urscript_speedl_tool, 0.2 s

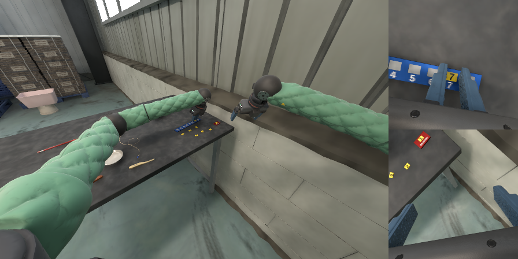R 249 325 568, -5 87 50, 100 0 10, 110. L 2 468 803, -26 92 28, 73 0 69, 19. Camera 488, 0 57 82, 100 0 0

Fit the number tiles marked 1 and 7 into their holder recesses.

speedl(in_tool([0.000, 0.000, 0.000, 0.00, 0.00, 0.00]), a=5) # right
rq_move(0) # right
speedl(in_tool([0.011, 0.001, -0.027, 0.01, 0.00, 0.01]), a=5) # left
rq_move(175) # left
